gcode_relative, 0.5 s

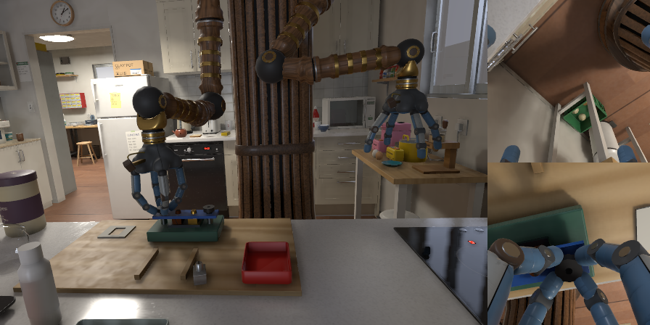R 530 -354 942, 0 0 -100, -87 -48 0, 26, tips 0 -23 178, 23 0 178, 0 23 178, -23 0 178. L 338 381 1044, 0 0 -100, 0 -100 0, 195, tips 0 110 179, 110 0 179, 0 -110 179, -110 0 179. Camera 1289 -91 1231, -97 -4 -22, -3 100 -5

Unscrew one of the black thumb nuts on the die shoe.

T1 G91 G1 X-0.2 Y0.0 Z0.1 A0.0 B-0.1 C45.1 S10.5
T1 M100 (thumb) 0.0 2.7 -1.4
T1 M100 (index) -2.8 -0.9 -2.0
T1 M100 (middle) 0.9 -2.4 -1.5
T1 M100 (ring) 3.4 0.6 -1.6
